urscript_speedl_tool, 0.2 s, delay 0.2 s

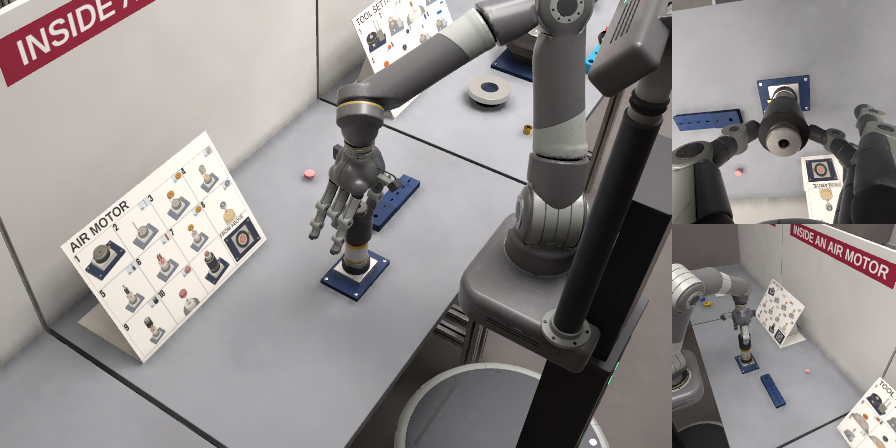R 54 1120 1139, 1 100 1, -69 2 -73, 57, tips 0 -42 169, 30 100 175, 0 39 169, -30 100 175. Base. Camera 1311, 1 71 70, 100 -1 0

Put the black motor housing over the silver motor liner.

speedl(in_tool([-0.002, -0.005, 0.017, -0.05, 0.01, 0.00]), a=5)
rq_move(183)
set_thumb([0.000, 0.000, 0.000])
set_index([0.000, 0.000, 0.000])
set_middle([0.000, 0.000, 0.000])
set_ring([0.000, 0.000, 0.000])
set_base([0.000, 0.000, 0.00])
